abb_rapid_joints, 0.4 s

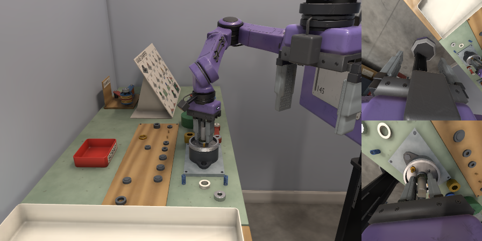R joints 103 47 70 115 -59 -91 -134, 443 -154 79, 0 0 -100, 73 -68 0, 31. L joints 152 68 60 118 73 134 -158, 374 282 333, 0 0 -100, 38 -92 0, 94. Torso joints 776. Base. Camera 616 648 500, -11 -91 -41, -99 14 -3
T_ROB_R: MoveAbsJ [103.2,47.1,69.5,115.2,-58.9,-91.4,-134.1], vmax, fine, tool0;
T_ROB_R: g_MoveTo 30.8;
T_ROB_L: MoveAbsJ [152.1,67.5,60.5,117.8,73.0,134.0,-158.5], vmax, fine, tool0;
T_ROB_L: g_MoveTo 94.0;
Set_torso [776.5];
Set_base [0.0,0.0,0.0];

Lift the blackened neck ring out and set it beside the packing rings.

T_ROB_R: MoveAbsJ [108.2,47.5,70.6,115.6,-52.3,-95.5,-133.2], vmax, fine, tool0;
T_ROB_R: g_MoveTo 21.1;
T_ROB_L: MoveAbsJ [152.2,67.6,60.5,117.8,73.0,134.1,-158.5], vmax, fine, tool0;
